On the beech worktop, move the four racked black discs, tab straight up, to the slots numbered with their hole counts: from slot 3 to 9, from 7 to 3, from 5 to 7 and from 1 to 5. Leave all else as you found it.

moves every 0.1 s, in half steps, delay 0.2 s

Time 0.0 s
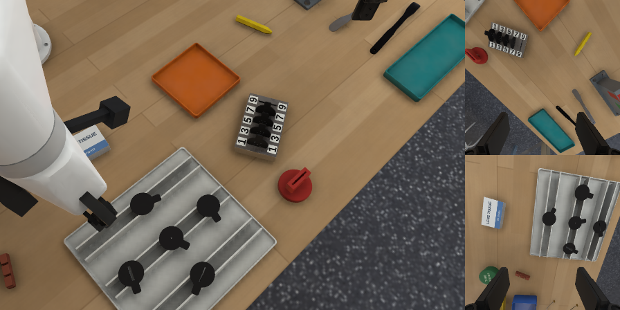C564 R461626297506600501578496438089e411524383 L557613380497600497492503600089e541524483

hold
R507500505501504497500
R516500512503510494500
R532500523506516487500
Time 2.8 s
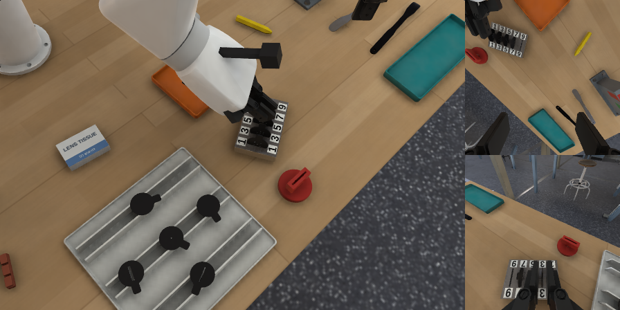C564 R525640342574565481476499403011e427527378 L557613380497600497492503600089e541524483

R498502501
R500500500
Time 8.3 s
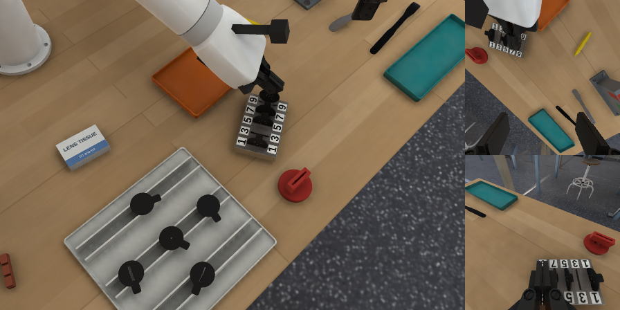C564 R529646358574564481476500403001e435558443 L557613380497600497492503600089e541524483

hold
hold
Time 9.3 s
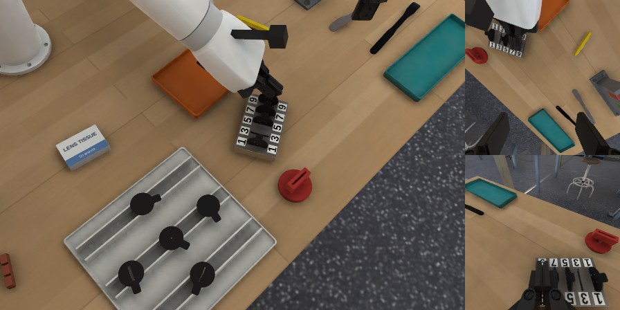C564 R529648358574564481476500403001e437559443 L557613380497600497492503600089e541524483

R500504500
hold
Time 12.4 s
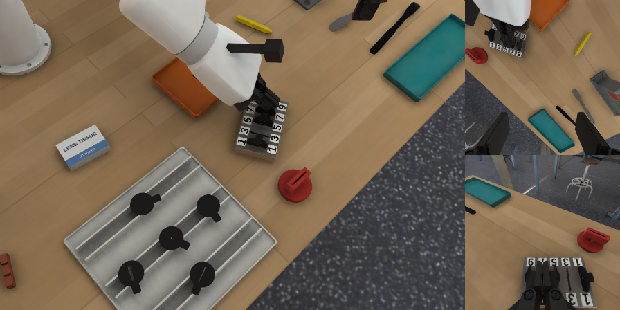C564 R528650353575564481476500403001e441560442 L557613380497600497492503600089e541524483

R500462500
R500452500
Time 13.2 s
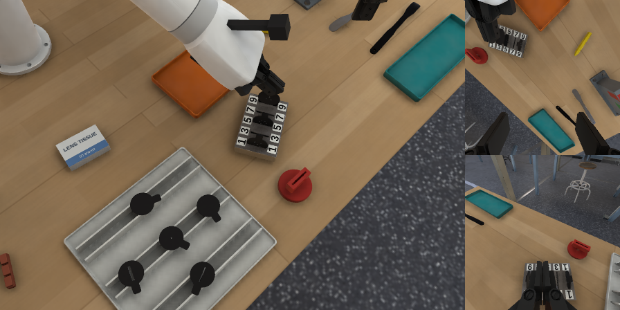C564 R527635350574564481476500403001e433550438 L557613380497600497492503600089e541524483

R492528470
R496540481
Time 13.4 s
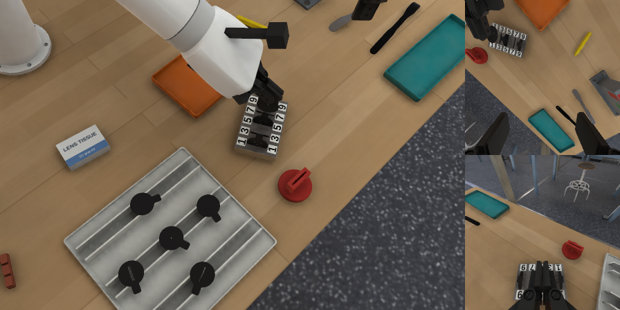C564 R526635345574564481476500403001e435550436 L557613380497600497492503600089e541524483

R498544492
R498536497
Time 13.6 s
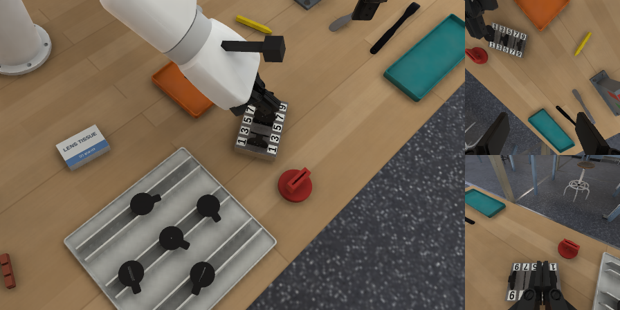C564 R525638342574564482476500403001e439551435 L557613380497600497492503600089e541524483

R498528501
R500518500
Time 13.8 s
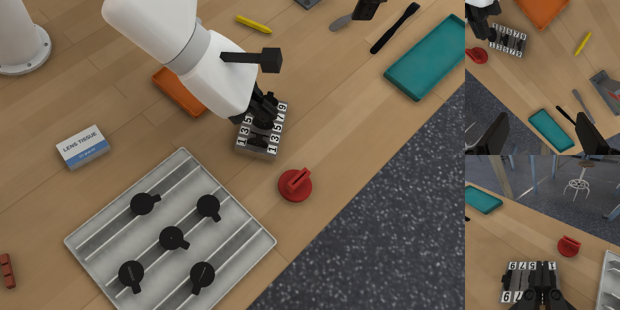C564 R525642342575564481476500403001e443553435 L557613380497600497492503600089e541524483

R500510500
R500506500
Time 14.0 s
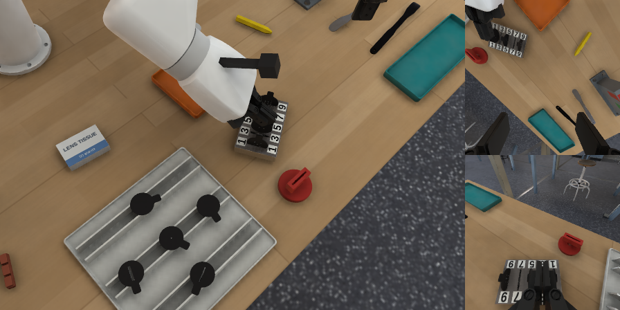C564 R525645342575564481476500403001e444555435 L557613380497600497492503600089e541524483

hold
hold
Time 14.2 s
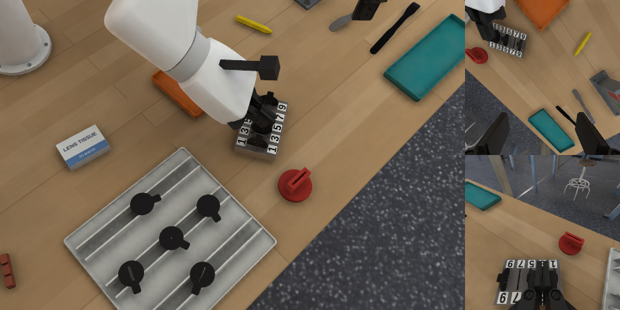C564 R525646342575564481476500403001e445555435 L557613380497600497492503600089e541524483

hold
R500500500
R501502502
R501506502
R500510500
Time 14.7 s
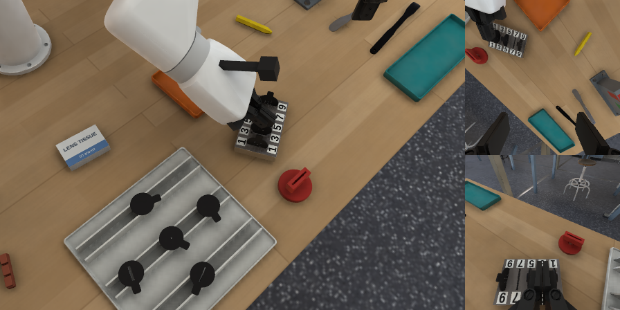C564 R525646342575564481476500403001e445556435 L557613380497600497492503600089e541524483

R499512498
R500512500
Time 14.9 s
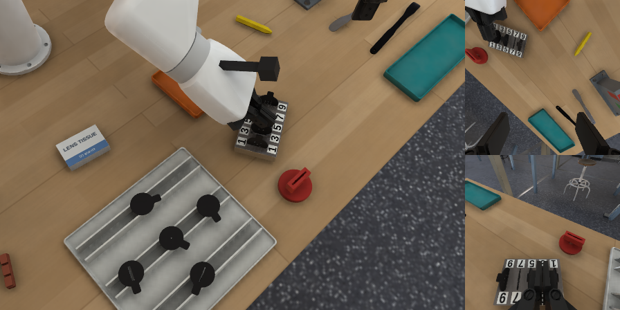C564 R525647342575564481476500403001e445556435 L557613380497600497492503600089e541524483

R501512502
R500510500500500500510
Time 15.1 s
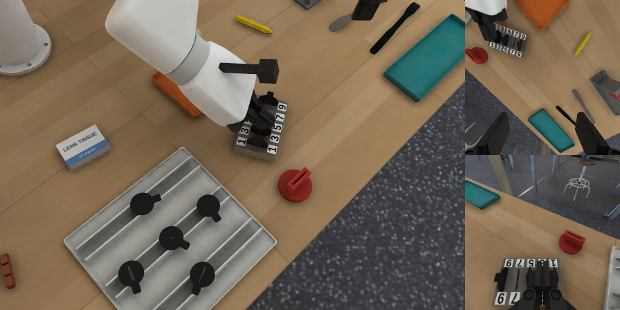C564 R525648342575564481476500403001e446557435 L557613380497600497492503600089e541524483

R500506500500500500505
hold
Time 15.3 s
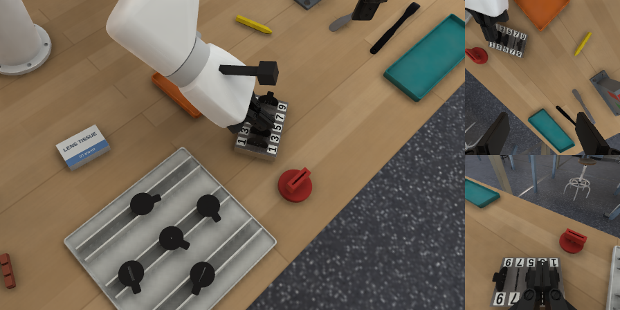C564 R525649342574564481476500403001e447557435 L557613380497600497492503600089e541524483

hold
hold
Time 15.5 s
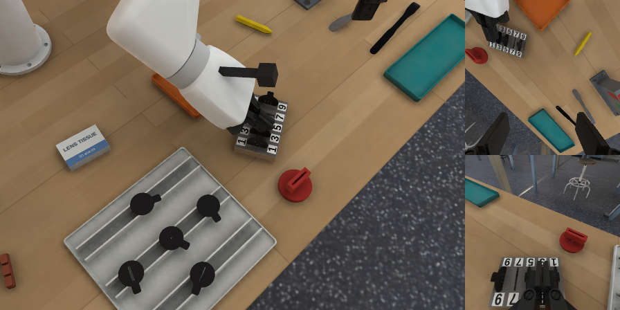C564 R525650342575564481476500403002e447558435 L557613380497600497492503600089e541524483

hold
hold
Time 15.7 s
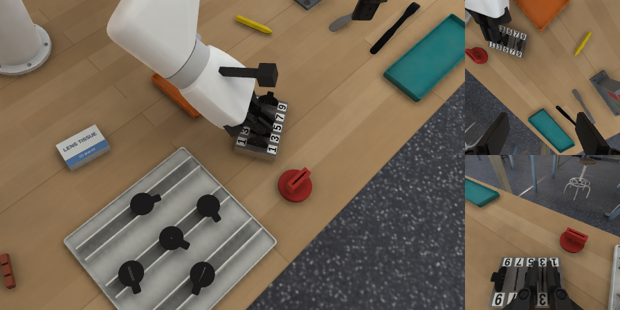C564 R525650342575564481476500403011e447558435 L557613380497600497492503600089e541524483

hold
R500488500
R500476500
R501464502
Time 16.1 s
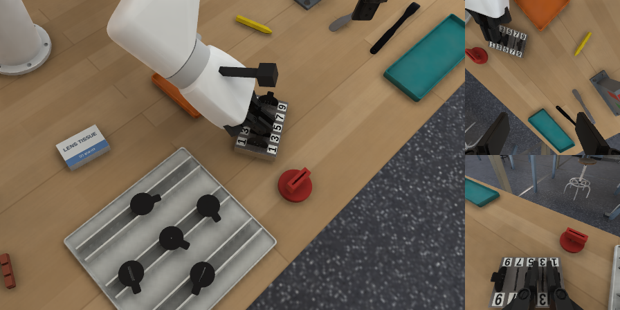C564 R525650342574564481476500403011e447558435 L557613380497600497492503600089e541524483

R501462506
R505470520
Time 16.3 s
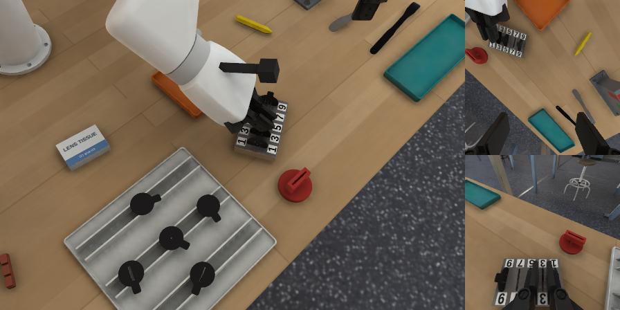C564 R525647342575564481476500403011e446556435 L557613380497600497492503600089e541524483

R506484531
R507498528
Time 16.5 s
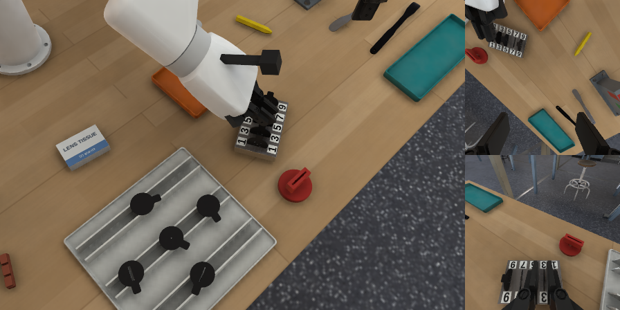C564 R526643342575564481476500403011e443554435 L557613380497600497492503600089e541524483

R504504511
hold
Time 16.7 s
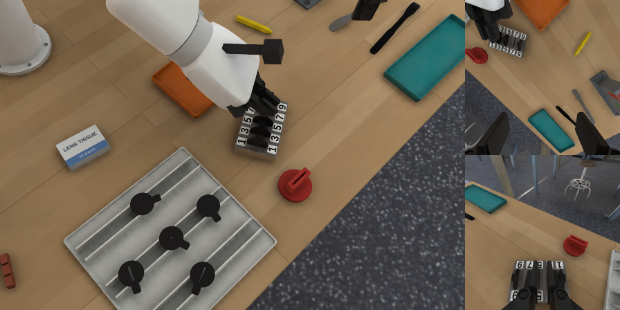C564 R526642346574564481476500403011e440553436 L557613380497600497492503600089e541524483

R501504502
hold
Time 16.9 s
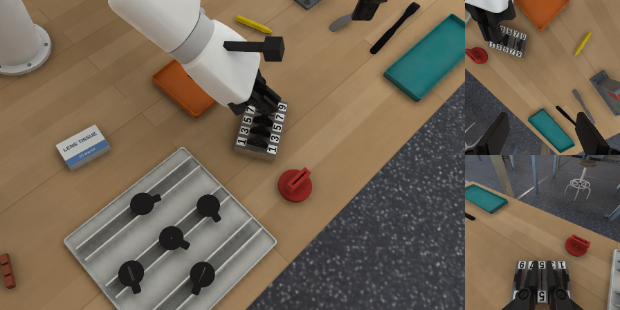C564 R527642347574564481476500403011e439553437 L557613380497600497492503600089e541524483

hold
hold
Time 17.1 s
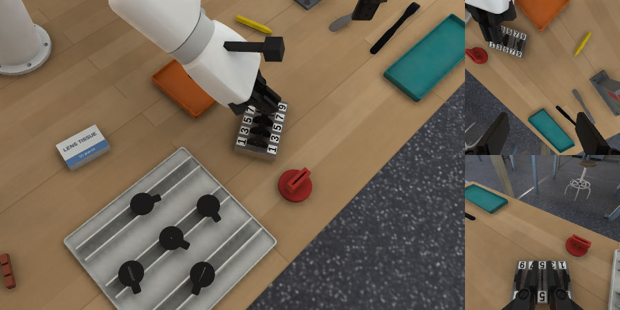C564 R527642347575564481476500403011e440554437 L557613380497600497492503600089e541524483

R500518500
R500534500
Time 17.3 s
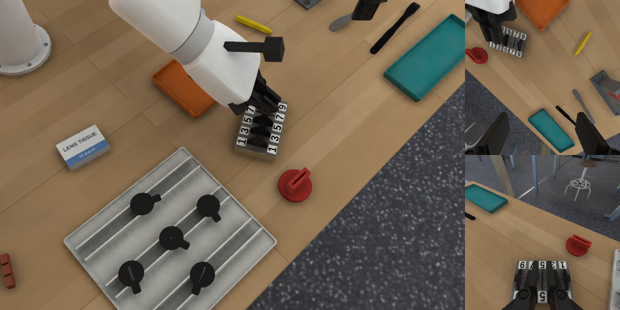C564 R527642347575564481476500403011e440554437 L557613380497600497492503600089e541524483

R500538500
R500524500500500500489
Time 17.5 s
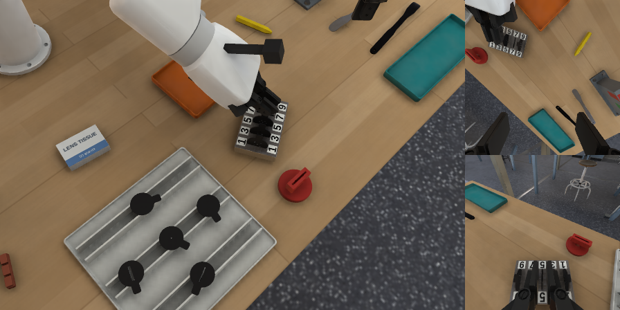C564 R527645347574564481476500403011e440554437 L557613380497600497492503600089e541524483

R500516500
hold
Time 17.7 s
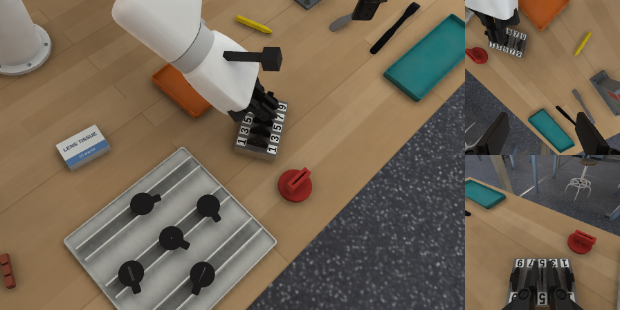C564 R527648347574564481476500403011e443557438 L557613380497600497492503600089e541524483

R501502502
hold
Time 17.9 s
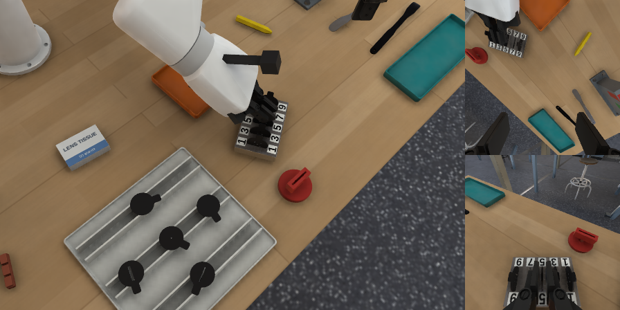C564 R527650347574564481476500403006e444558438 L557613380497600497492503600089e541524483

hold
hold
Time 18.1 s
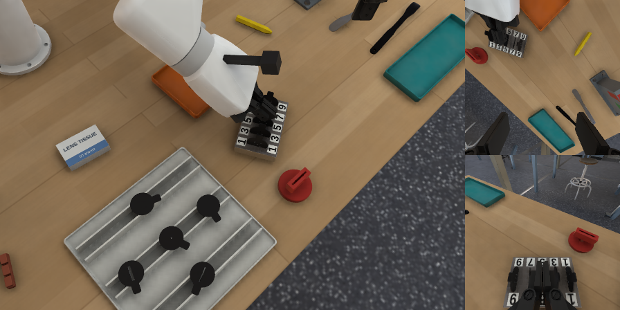C564 R527650347574564481476500403002e444558438 L557613380497600497492503600089e541524483

hold
hold
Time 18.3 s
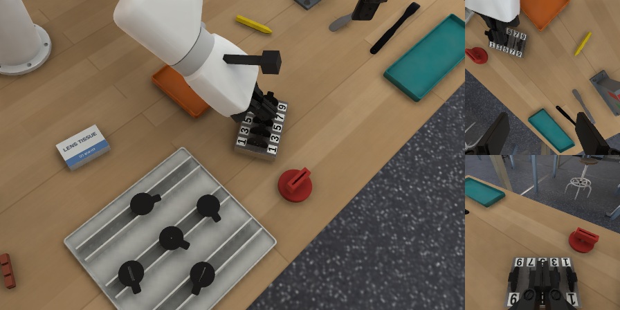C564 R527650347574564481476500403001e444558438 L557613380497600497492503600089e541524483

R499492498
R499482498
R500474500
R501472502
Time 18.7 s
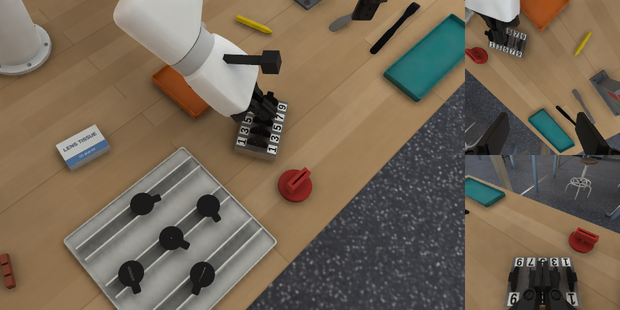C564 R527649347574564481476500403001e444558438 L557613380497600497492503600089e541524483

R504476511
R505482520
